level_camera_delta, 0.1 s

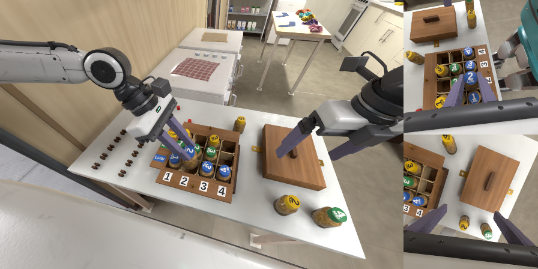R 277 313 189, 1 99 11, 100 0 -5, 128. L -40 343 218, 49 86 -13, -26 0 -97, 34. Base. Head 15 51. Camera 501, 0 78 63, 100 0 0

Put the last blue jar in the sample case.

R500500500 L500502501500500500496 B500500500 E500500
